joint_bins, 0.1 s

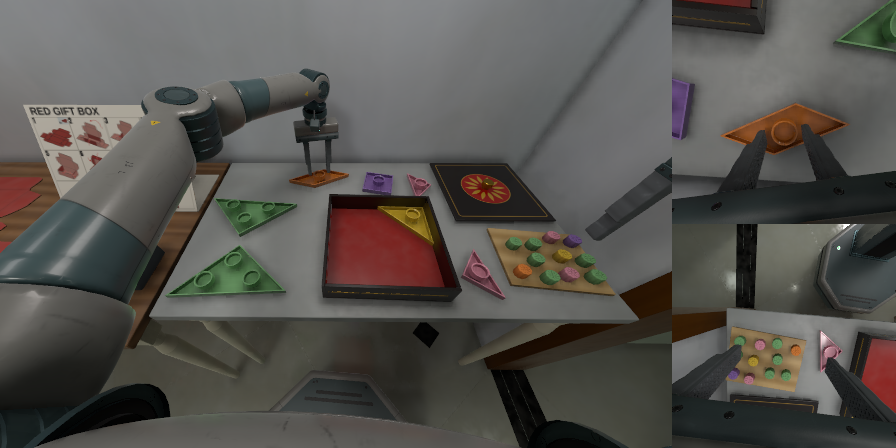R joints 158 80 -132 122 -68 106 -139, 392 -473 1010, 0 0 -100, 0 100 0, 128. L joints 95 11 -102 50 -79 85 -126, 786 109 827, 0 0 -100, -28 96 0, 53. Torso joints 568. Base. Camera 133 3 1290, 66 5 -75, 7 -100 0

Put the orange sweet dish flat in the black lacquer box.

128 128 128 128 128 128 128 255 127 128 128 128 127 127 128 106 128 128 128 128
